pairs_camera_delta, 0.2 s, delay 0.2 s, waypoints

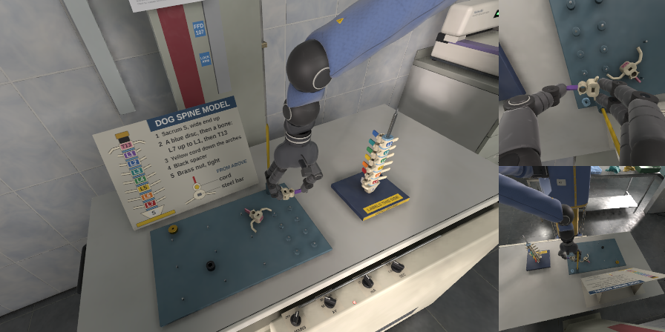R 122 65 710, 4 72 69, -99 12 -6, 53, tips 0 -38 176, 15 38 178, -15 37 178. Base. Camera 616, -9 -74 -67

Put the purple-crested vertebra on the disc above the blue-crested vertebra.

position x=+39 y=-38 z=-57 rotation rx=-1.7 ry=-12.6 rz=-12.2 grip=-14 thumb thumb_x=+0 thumb_y=+8 thumb_z=-1 index index_x=+0 index_y=-6 index_z=-1 middle middle_x=+0 middle_y=-6 middle_z=-1 | base forward=+0 left=+0 turn_left=+0.0
